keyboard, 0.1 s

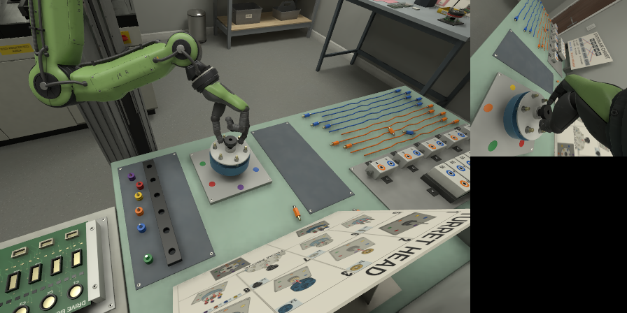R 10 396 419, 1 88 -47, 100 0 1, 22, tips 15 22 124, 15 72 125, 7 44 74, -10 40 66. Base. Camera 1365, 4 74 67, 100 -5 0

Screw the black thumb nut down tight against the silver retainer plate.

> f1 x1
